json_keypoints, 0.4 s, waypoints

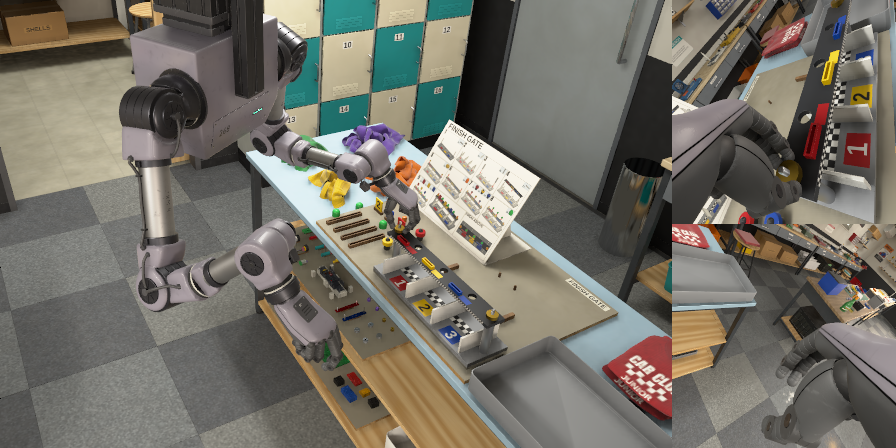R 480 -331 324, 0 0 -100, 100 0 0, 43, tips 15 18 124, 23 76 125, 5 76 125, -11 40 65, -27 38 59. L 348 349 164, -1 1 -100, -98 -19 1, 21, tips 15 -29 124, 22 -65 125, 5 -65 125, -11 -40 60, -27 -37 54. Base. Camera 907 -1071 1203, -39 73 -57, 87 50 4
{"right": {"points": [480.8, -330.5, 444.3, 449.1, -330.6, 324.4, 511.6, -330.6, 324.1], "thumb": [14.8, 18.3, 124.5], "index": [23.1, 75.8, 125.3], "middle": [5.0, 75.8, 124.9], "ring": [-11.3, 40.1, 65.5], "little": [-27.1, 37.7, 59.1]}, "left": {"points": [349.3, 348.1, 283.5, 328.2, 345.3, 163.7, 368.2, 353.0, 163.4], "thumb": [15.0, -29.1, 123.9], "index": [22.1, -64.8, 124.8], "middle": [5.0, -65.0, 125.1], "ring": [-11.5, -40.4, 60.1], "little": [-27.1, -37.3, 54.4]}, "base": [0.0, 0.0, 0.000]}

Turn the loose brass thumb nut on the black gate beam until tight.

{"right": {"points": [481.1, -330.4, 444.2, 449.6, -330.6, 324.3, 511.9, -330.7, 324.1], "thumb": [14.5, 18.0, 124.5], "index": [23.1, 76.3, 125.3], "middle": [5.0, 76.2, 124.9], "ring": [-11.5, 39.6, 65.3], "little": [-27.1, 37.7, 59.2]}, "left": {"points": [346.9, 349.4, 283.6, 336.8, 357.7, 163.6, 356.4, 340.5, 163.6], "thumb": [16.1, -41.8, 120.9], "index": [22.1, -59.9, 123.9], "middle": [5.0, -58.1, 123.3], "ring": [-11.5, -41.4, 57.1], "little": [-27.1, -38.5, 51.8]}}
